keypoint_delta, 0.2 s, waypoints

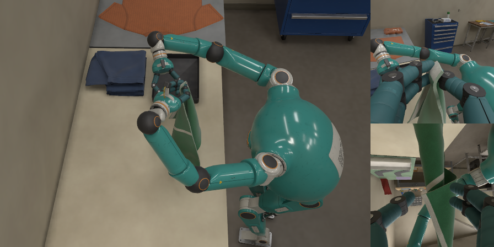R -67 1311 1095, 25 48 -84, 96 -2 27, 50, tips 0 -34 146, 12 33 147, -12 33 146. L -12 1078 930, 42 28 86, 90 -1 -43, 0, tips 0 8 146, 12 -5 147, -12 -5 148. Base. Camera 1651, 0 81 58, 100 0 0

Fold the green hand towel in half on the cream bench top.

R500500500t500500500i500500500m500500500 L500500500t500484493i500510496m500513494 B500500500
